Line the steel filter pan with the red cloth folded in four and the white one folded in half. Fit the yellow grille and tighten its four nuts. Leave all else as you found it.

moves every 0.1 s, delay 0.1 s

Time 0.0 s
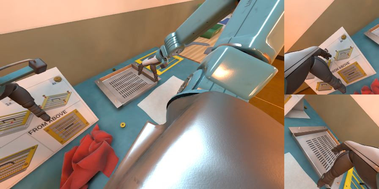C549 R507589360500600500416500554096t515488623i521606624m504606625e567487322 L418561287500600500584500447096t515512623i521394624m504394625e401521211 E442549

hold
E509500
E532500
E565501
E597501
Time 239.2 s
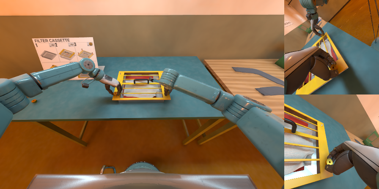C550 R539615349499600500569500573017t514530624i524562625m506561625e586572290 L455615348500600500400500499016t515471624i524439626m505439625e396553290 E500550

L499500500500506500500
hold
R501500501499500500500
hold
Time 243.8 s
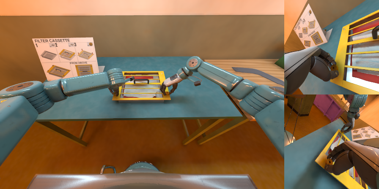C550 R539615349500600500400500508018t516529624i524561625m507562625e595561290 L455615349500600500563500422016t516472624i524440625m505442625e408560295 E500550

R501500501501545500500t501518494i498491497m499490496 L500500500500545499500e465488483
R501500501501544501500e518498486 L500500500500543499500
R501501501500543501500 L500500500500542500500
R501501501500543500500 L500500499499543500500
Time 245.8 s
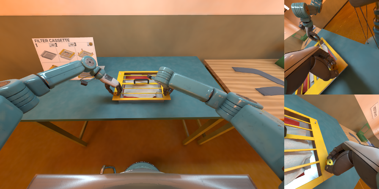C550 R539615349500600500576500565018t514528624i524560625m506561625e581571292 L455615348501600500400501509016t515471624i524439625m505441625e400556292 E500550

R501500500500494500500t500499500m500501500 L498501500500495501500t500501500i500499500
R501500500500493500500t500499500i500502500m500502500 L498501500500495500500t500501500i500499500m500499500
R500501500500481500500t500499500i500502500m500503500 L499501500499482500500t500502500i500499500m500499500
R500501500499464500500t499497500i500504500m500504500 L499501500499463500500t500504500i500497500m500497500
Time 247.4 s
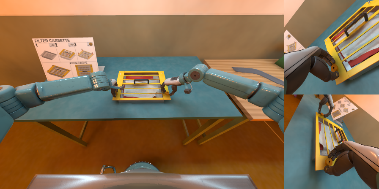C550 R539615349500600500416501555029t515524624i524568625m506569625e606557283 L455615349501600500519500402029t515475624i524431625m507431625e394557287 E500550

R499500499500454500500 L500500500500454500500e537509518
R499500499501451500500 L500500500499452501500
R499499500501455500500 L500500500499457501500
R499500500500474500500 L501501499499474501500
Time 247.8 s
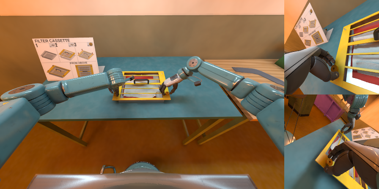C550 R539616349500600500401500490029t515524624i524568625m506569625e595559290 L454615349500600500576500436030t515476624i524431625m507431625e409562294 E500550

R500500500500491500500
R501500499 L500500499500499500500
hold
hold
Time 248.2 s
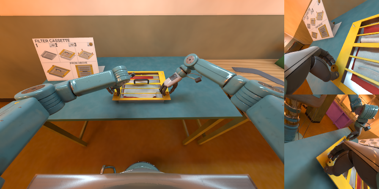C550 R539615349499600500403499475029t515524624i524568625m506569625e589559294 L455615349500600500585500448030t515476624i524431625m507431625e415564296 E500550

Rt500504500i500497500m500496500 Lt500497500i500502500m500503500
Rt500505500i500496500m500495500 Lt500496500i500504500m500504500
Rt500505500 Lt500496500m500505500
Rt500504500i500496500m500495500 Lt500501500i500504500m500505500
Rt500499500i500496500m500495500 Li500504500m500505500
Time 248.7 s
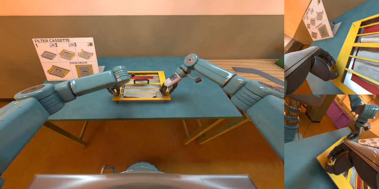C550 R539616349499600500403500475022t515528624i524565625m506564625e589559294 L455615348500600500585500448024t515474624i524434625m507434625e415564296 E500550

Rt500501500i500501500m501500500 Lm500505500
Rt501509497i499498499m500498498 Li500504500m500505500
Rt502517495i499495498m500495497 Li500504500m500505500
Rt502521493i499491497m499492496 Li500504500m500499500
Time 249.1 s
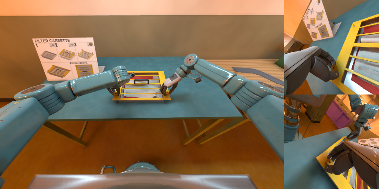C550 R539615349500600500403500475020t515528624i524564625m507563625e589559294 L455615349500600500585500448021t515475624i524438625m507440625e415564296 E500550

Rt502518495 Lt501498500i499500500m500502499
Rm500492497 Lt501490498i499502499m499505498
Rt502518494 Lt502484496i499505498m499508497
R499499500500507500500 L500501500500507500500t501486497i499506498
R500500500500526499500 L500500500500526500500i499506498m500508497e478493494
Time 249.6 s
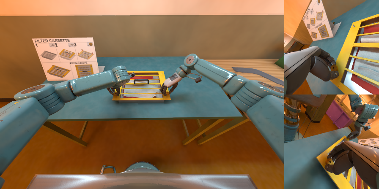C550 R539616349500600500403500476017t515530624i524563625m507562625e589559294 L455615348500600500585500447017t515473624i524440625m506441625e415564296 E500550

R500500500500542500500 L500500500500542500500t501485497i499507498m500508497
R500500500500547501500e537495478 L500500500500547500500t501483495i499508497m500509496
R500500501500546501500 L501501500500546499500t500485496i499508498
R500500501500544501500 L501501500500543499500t500484495i498509497e467488483
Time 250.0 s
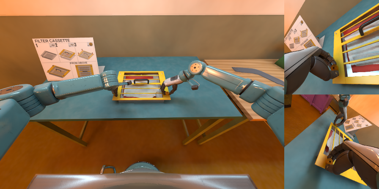C550 R539616349501600500406500534017t515531624i524563625m507562625e601559287 L455615349499600500541500409016t516472624i524440625m507441625e402561292 E500550

R500500500500541501500e512501490 L500500500500541500500t501482495i498510497m499510496
R500500500499541500500 L500501500499540500500m499510495
R500500501499542500500 L500501499499541499500
R500500501500543500500 L500501499499542499500
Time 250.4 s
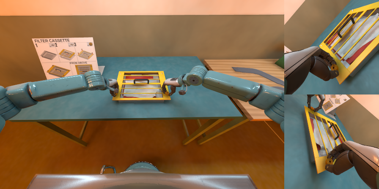C550 R539616348500600499442501582017t514531624i524563625m507562625e607558282 L455615349499600500481500402016t516472624i524439625m506441625e390556285 E500550

R500499501501541500500 L500501499500540500500e492483497
R500499502501539500500t504518494m499492497 L500501499500537500500
R501500502500537500500 L499501499499536500500
R501500502500537500500 L499501499499536500500t500483494
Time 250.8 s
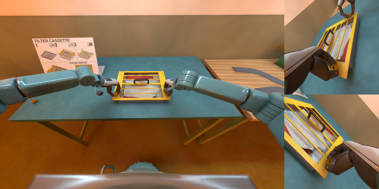C550 R539616349500600500497500600017t515530624i524563625m506562625e603562284 L455615349500600501430500429016t516472624i524439625m506441625e387550284 E500550

R501500501500537500500e474507514 L499501499499536500500
R501500501500539499500 L499501499499539500500e517520509
R501500502499545499500 L499501499499545500500
R501500501499544499500 L499501499499543500500
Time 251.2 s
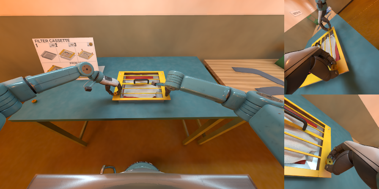C550 R539616349499600500550500586017t515530624i524563624m506561624e593566289 L455615349500600501403500477016t515471624i524439626m506441625e391554287 E500550

R501499501500527499500 L499500499499527500500t499484495i498511496
R501499501500510499500
hold
hold
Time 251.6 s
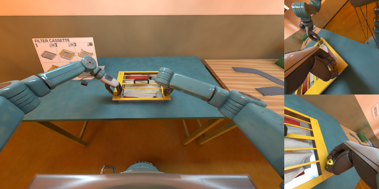C550 R539615349500600500576500565017t515530624i524562624m506561624e582569293 L455615348501600501400501509016t514472624i524440625m506441625e400557292 E500550

R501500501500498500500t502513497i499495499m500496499 L498500500499498501500t500489497i498507498m500507497
R501500501500496500500t500503500i500499500m500499500 L498500500499496501500t500497500i500502500m500502500
R501500501499495500500t500499500i500501500m500501500 L498500500500495501500t500501500i500499500m500499500
R501500501499492500500t500499500i500501500m500502500 L498501500500491500500t500501500i500499500
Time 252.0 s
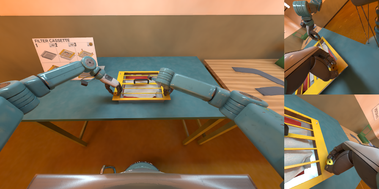C550 R539615349499600501573500568019t515528625i524563625m506561625e583569292 L455615349500600501400500506018t514473624i524439626m506440626e399557291 E500550

R501500501499477499500t500499500i500502500m500502500e521492495 L498501500499476500500t500502499i500498499m500499499
R500500501500461499500t500499500i500503500m500503500 L499501500499460501500t500503499i500498499m500499499
R500500500500456500500t500498499i500502500 L499500500499455500500t501504500i500494499m500494499
R500501499499458500500t499499499 L500499500500458499500t501502501i499494500m500493499
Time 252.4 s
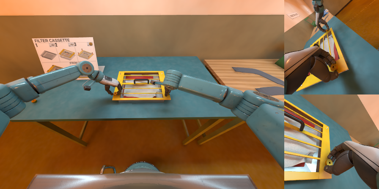C550 R539615349500600500541499591024t516526625i524566625m506564625e591566290 L455615348499600500406499466024t514475623i525436625m506436626e392556287 E500550

R501501500499460500500e528488486 L500500500500460499500t501500501m500494499
R500500500500462501500m500501500 L500500500500462500500i499499501m500498500
R500500500500462501500i500501500m500503500 L501500500500462500500
R500501499500461500500i500502500 L500500500500461499500t500499500i500501500
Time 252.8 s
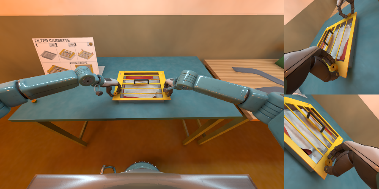C550 R539615349500600500484500599026t515525624i524566625m506566625e603562284 L455615348499600500439499420030t515476624i524430626m506430625e387553283 E500550

R500501500500460500500e511483497 L500499501500459499500m500501500
R500500500500459501500m500501500 L499499502500458500500
R501499501500460501500i500501500 L500500501501459500500
R501499501500461500500 L500500500501460500500
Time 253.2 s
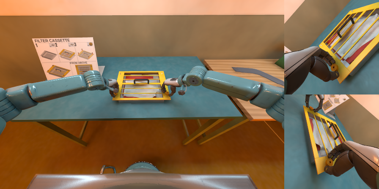C550 R539616349500600500432500573028t515525624i524568625m506568625e608556282 L455615349500600500495500400029t515475624i524431625m506431625e390557285 E500550

R499499500500459500500i500501501 L500500500500460500500
R499500499500457500500 L500500501500458500500
R499501499500455500500 L500501500499455501500
R499500499500452500500 L500501500499452501500e542509517
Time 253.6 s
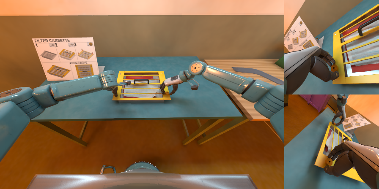C550 R539615349500600500402500521029t515525624i524569626m506568625e602557286 L455615349501600500553500415029t515475624i524431625m506431625e401562290 E500550

R499500499500459500500 L500500500500460500500
R500499500500478500500 L500500499500479500500
hold
hold
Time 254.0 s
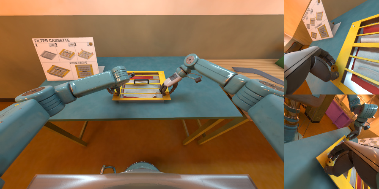C550 R539615349499600499403499475029t515525624i524569626m506568625e589558294 L454615348500600500585500447029t515476624i524431625m506431625e414566295 E500550

R500500500500500500500
L500500501500500500500
hold
Rt500503501i500493500m500496501 Lt500496500i500505500m500504500
hold
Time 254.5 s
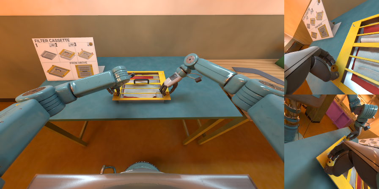C550 R539615349499600500403499475029t515525624i524569626m506568625e589558294 L454615348500600500585500447029t515476624i524431625m506431625e415566295 E500550

Rt500504500i500493499m500495500 Lt500501500i500505500m500504500
Rt500505500i500493500m500494500 Li500505500m500504500
Rt500505500i499498500m500494500 Li500505500m500504500
Rt500505499i499497499m500498499 Li500505500m500504500
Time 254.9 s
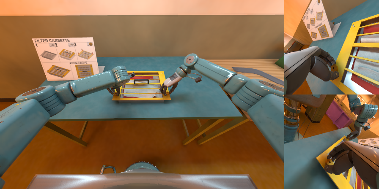C550 R539615349499600500403499475020t515528625i525562626m506564626e589558294 L455615348500600500585500447024t515476624i524437625m506436625e415566295 E500550

Rt501512496i498495497m500496497 Lm500504500
Rt502518494i498491497m500493496 Li500500499m500504500
Rm500492496 Lt501498500i500502499m500499500
Rt501517495i499490497m500491496 Lt501491499i499505499m500502499
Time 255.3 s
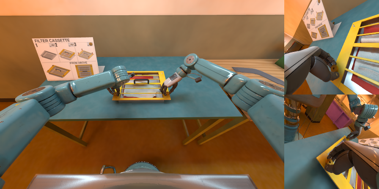C550 R539615349500600499403499475017t515530624i524562626m506563625e589558294 L454615349500600500585500447021t515476624i524440625m507440625e415566295 E500550

Lt501485497i499508498m499505497
Rt501518494m499490496 Lm499507497
R500500500501510500500i498490497 L501501500500509500500t501485496i498510497m500508497
R500501501501530499500t501519494e530499484 L500501500500529500500
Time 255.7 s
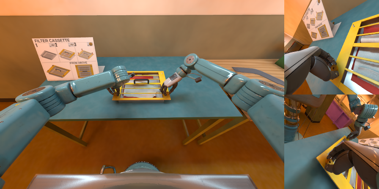C550 R539615349500600500403500477017t515530624i525561625m506562625e589558294 L455615348500600500584500446017t515474624i524441625m506440625e415566295 E500550

R501500501500543500500t502519494 L500500500500544500500t501484496i498510497m500508497
R501500501500546501500i497489496 L500500500500547500500t501482495i498511496m499509496
R500500501500544500500 L501501500500544500500t501480494i498512496m499510496e465488484
R500500501500542500500 L500501499500541500500i497512496
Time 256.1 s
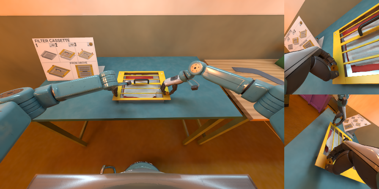C550 R539615349500600500407500536016t515530624i525561626m506562625e602558286 L455615349500600500539500408017t515473624i525442626m506441625e402563291 E500550

R501501501500540500500 L500501499499540500500
R501501500500539501500 L500501499499540500500
R501501501500541500500 L499501499500541500500
R501500501500543500500 L499501498499542500500e485484492
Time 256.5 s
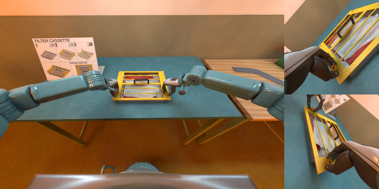C550 R539616349500600500442500581016t515530624i524561625m506562625e608555283 L455615349500600500480500402017t515473624i524441626m506440625e391558285 E500550

R501500501500542500500 L499501499499541500500
R501500501501539500500 L498501499499538500500e497486501
R501500501501538500500 L498501499500537500500
R501500501500538500500 L498501500499537500500t501482495i498513495
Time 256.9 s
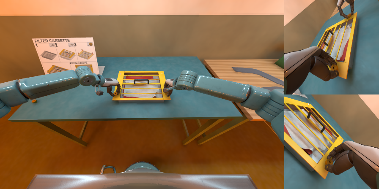C550 R539616349500600500498500600016t515530624i524561625m506562625e603560285 L455615349500600500429500429017t515472624i524441626m506440626e387553283 E500550

R502500501500538500500 L498501500499538500500
R502500501500541500500 L498501500500541500500
R501500501500546499500 L498501500500546500500
R501500500499541499500m500493497e464507514 L498501499499541500500
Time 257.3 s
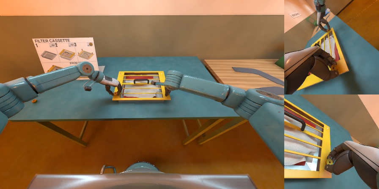C550 R539616349499600500554500584016t515529624i524560625m506561625e592565290 L456616349500600501402500480016t515472624i525441626m507440626e392555287 E500550

R501500500499523499500 L498500500499523500500
L498500500
R501500500500500500500
hold
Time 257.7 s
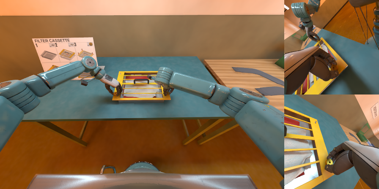C550 R539615349500600500576500565016t515529624i524560625m506561625e582567294 L456615348501600500400501510016t515472624i525442626m507440626e400556292 E500550

hold
R501500500500498500500t501511497i499495498m500496498 L498501501500498501500t500490498i498507498m500506498
R501500500500496500500t500501500i500499500m500499500 L498501501500496501500t500499500i500501500m500501500
R501500500500494500500t500499500i500501500m500501500 L497500500500495500500t500501500i500499500m500499500
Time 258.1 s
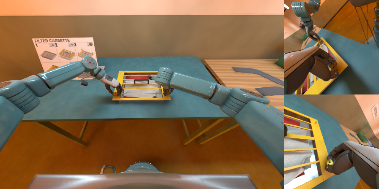C550 R539615349500600500575500566017t515529624i524561625m506562625e583567294 L456615348500600501400500508017t515473624i525441626m507440626e400556292 E500550

R501500501499491500500t500499500i500502500m500502500 L497501500499491500500t500501500i500499500m500499500
R500501501499476500500t500499500i500502500m500502500 L498501501499476501500t500502499i500498499m500499499
R500501500500460500500t499499500i500503500m500503500 L498501501500460501500t500503499i500498499m500498499
R500500499500456500500t499497499i500506500m500505500e537488485 L499500500500456500500t500505500i500491499m499493499
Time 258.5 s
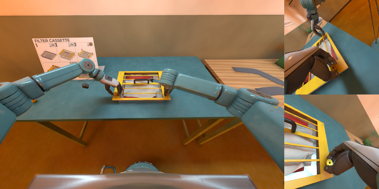C550 R540616349500600500556500583023t516526625i524563625m506564625e587566292 L455616348499600500402499483022t515475624i526438626m507436626e396556289 E500550

R500500499500458500500 L499499500500459499500t500502500i499491499m499493499
R499500500500460501500t500499499 L500500501500461499500t500499501i498492500
R499501499500461501500t500501500m501501500 L500501500500462500500i498498500m500499500
R500500499500462500500 L500500500500463500500i499502500m500501500
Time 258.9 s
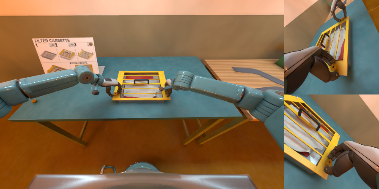C550 R540616349500600500499500600030t515524624i524568625m506568625e601562286 L455616348500600500428500430033t515477624i524429625m506429625e387553283 E500550

R500500500500461500500e515486493 L500500501500461500500
R499500500499460501500e511481497 L500499502500459499500m500501500
R500500500500459501500 L500499502501458499500
R500499500500460501500 L500500501501459500500
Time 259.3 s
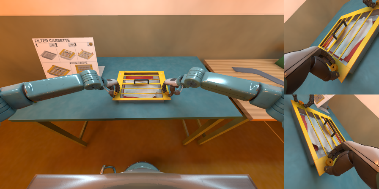C550 R539616349500600499445501583029t515525624i524568625m507568625e607556283 L455616349500600499478499402030t515476625i524431625m506431625e388555284 E500550

R500499500500461500500 L500500500500460500500
R499500500500459500500 L500500500500459500500
R499500500500456500500 L499501500500457500500
R499500499500453501500 L500500500500454501500
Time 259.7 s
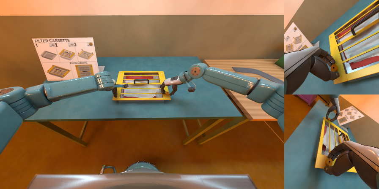C550 R540616349501600499408501538029t515525624i524568625m507568625e605555285 L455616349501600500538500407030t515476625i524431625m506431625e398561289 E500550

R499500499501451501500 L500500500499452501500e542509518
R499500499501459500500 L500501499499460500500
R500499500500478500500 L500500499500478500500
R500499500500493500500 L500500499
